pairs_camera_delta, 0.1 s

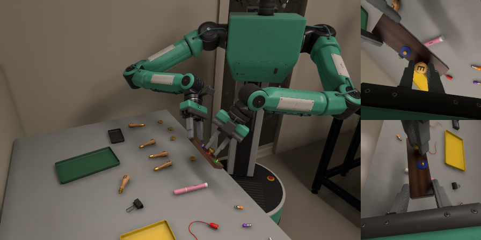R 54 59 925, 4 94 -35, -65 -24 -72, 43. L 107 94 855, -56 79 24, 78 60 -16, 24. Camera 642, 0 -88 -47

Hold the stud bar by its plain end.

R: position x=+0 y=-1 z=-1 rotation rx=-0.4 ry=-0.1 rz=+0.0 grip=-10 | L: position x=+0 y=+0 z=+0 rotation rx=-17.0 ry=+24.4 rz=+7.3 grip=-10
